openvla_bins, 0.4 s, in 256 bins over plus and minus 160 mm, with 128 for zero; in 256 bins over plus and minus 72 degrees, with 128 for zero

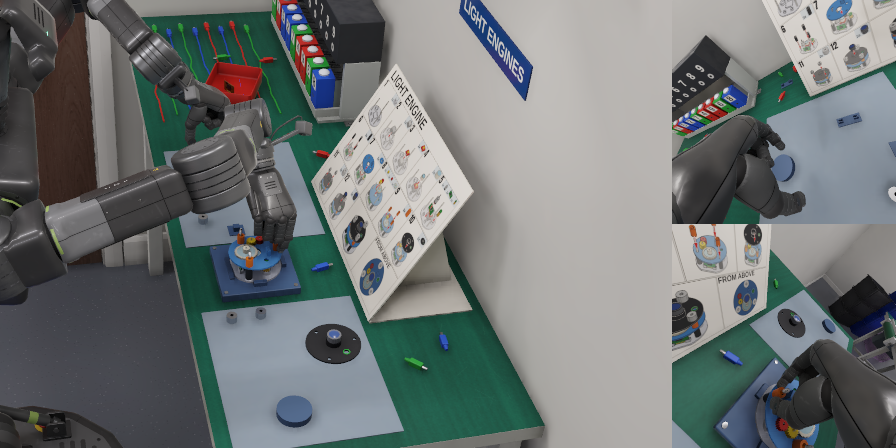R -104 32 1900, -8 79 61, 47 56 -68, 5, tips 15 32 124, 16 59 126, 7 45 63, -10 43 56, -22 42 51. L -241 -160 2055, -8 79 60, -82 29 -49, 40, tips 15 -9 124, 15 -84 125, 7 -44 75, -9 -40 66, -21 -39 59. Base. Camera 1246, 8 -79 -60

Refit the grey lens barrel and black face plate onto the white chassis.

128 128 128 128 128 128 49 128 120 128 127 137 128 128 126 133 128 126 131 127 128 130 128 128 128 128 128 128 104 128 128 128 128 128 128 128 128 128 128 128 128 128 128 128 128 128 128
